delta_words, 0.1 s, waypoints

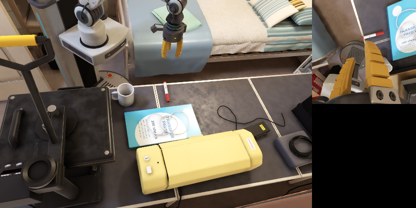R 132 655 723, 5 100 -2, 14 -3 -99, 51. Camera 886, 8 83 55, 100 -10 0

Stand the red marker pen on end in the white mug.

R down 2 near 1 tipaway 0 close 1
